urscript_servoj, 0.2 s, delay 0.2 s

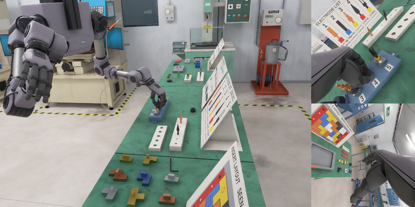R joints 25 32 122 -7 -104 -1, 483 -506 443, 2 -57 -82, 96 -23 19, 96, tips 15 -12 123, 26 105 124, 5 106 125, -16 106 122, -40 102 103. L joints -26 19 118 7 -55 16, 345 351 68, 0 1 -100, -100 -7 0, 25, tips 15 -25 124, 22 -65 125, 5 -64 125, -12 -43 56, -28 -40 51. Torso joints 613. Base. Camera 1120 -871 666, -51 78 -38, 85 53 -6
servoj([0.4388, 0.5593, 2.1283, -0.1159, -1.8112, -0.0260]) # right
rq_move(0) # right
set_thumb([0.015, -0.012, 0.123]) # right
set_index([0.026, 0.105, 0.124]) # right
set_middle([0.005, 0.106, 0.125]) # right
set_ring([-0.016, 0.106, 0.122]) # right
set_little([-0.040, 0.102, 0.103]) # right
servoj([-0.4540, 0.3261, 2.0540, 0.1216, -0.9520, 0.2722]) # left
rq_move(189) # left
set_thumb([0.015, -0.025, 0.124]) # left
set_index([0.022, -0.065, 0.125]) # left
set_middle([0.005, -0.064, 0.125]) # left
set_ring([-0.012, -0.043, 0.056]) # left
set_little([-0.028, -0.040, 0.051]) # left
set_torso([0.613])
set_base([0.000, 0.000, 0.0000])

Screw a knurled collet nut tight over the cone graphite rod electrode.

servoj([0.4384, 0.5621, 2.1292, -0.1138, -1.8112, -0.0249]) # right
servoj([-0.3967, 0.6769, 1.9943, 0.9828, -0.9639, -0.6421]) # left
rq_move(228) # left
set_thumb([0.016, -0.040, 0.120]) # left
set_index([0.022, -0.057, 0.123]) # left
set_middle([0.005, -0.057, 0.123]) # left
set_base([0.000, 0.000, 0.0002])
